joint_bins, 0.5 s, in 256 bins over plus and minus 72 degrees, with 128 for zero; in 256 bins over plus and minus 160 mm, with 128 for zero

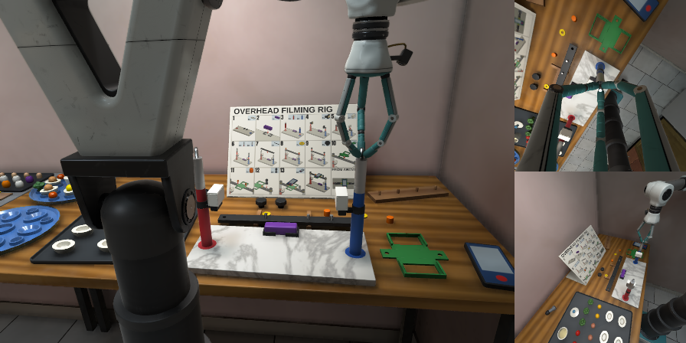R joints 65 93 -69 135 -92 86 44, 272 -330 1051, 0 0 -100, -100 3 0, 6, tips 0 -9 198, 8 5 199, -7 6 199. Torso joints 473. Base. Camera -368 -224 1253, 92 15 -35, 14 -99 -5

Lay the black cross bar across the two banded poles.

132 118 134 119 132 138 128 34 128 119 129 136 132 128 120 132 128 128 128 128 128
